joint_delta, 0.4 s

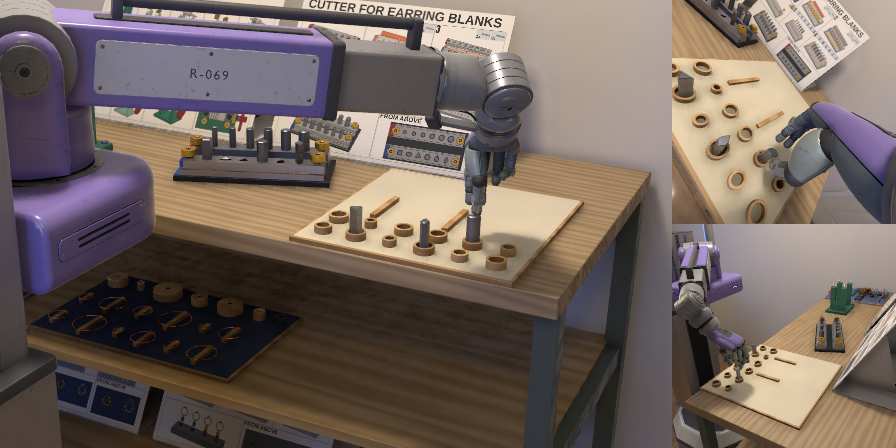R joints 47 83 110 37 -73 -78, 546 -372 81, 0 0 -100, 92 39 0, 24, tips 15 28 122, 23 67 123, 6 67 123, -9 31 78, -19 32 71. Torso joints 702. Base. Camera -864 -854 626, 83 42 -37, 45 -89 1

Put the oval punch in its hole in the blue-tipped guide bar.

R498500499499501502500t500500500i500500500m500500500r500500500l501500500 B500500500
